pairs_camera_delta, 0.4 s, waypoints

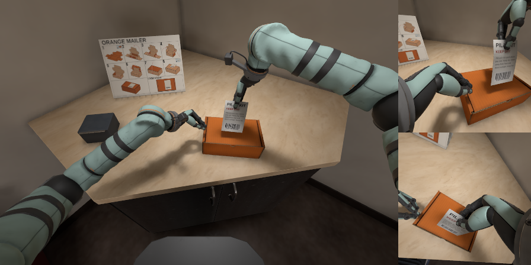R 125 -93 520, -25 87 42, 23 -37 90, 0, tips 14 33 104, 20 41 105, 4 43 105. L 14 -22 560, 74 49 46, -7 74 -67, 0, tips 12 -35 105, 18 -42 105, 4 -43 105. Base. Head 0 45. Camera 534, -1 -67 -75

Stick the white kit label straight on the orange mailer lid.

R: position x=-12 y=+0 z=-3 rotation rx=+0.1 ry=+0.5 rz=-0.5 thumb thumb_x=+2 thumb_y=+15 thumb_z=-6 index index_x=-3 index_y=-9 index_z=-5 middle middle_x=+0 middle_y=-4 middle_z=-2 | L: position x=-11 y=+1 z=-2 rotation rx=+0.1 ry=+0.5 rz=-0.4 grip=+1 thumb thumb_x=+1 thumb_y=-4 thumb_z=-1 index index_x=+0 index_y=+2 index_z=+0 middle middle_x=+0 middle_y=+0 middle_z=+0 | base forward=-2 left=-15 turn_left=-2.1
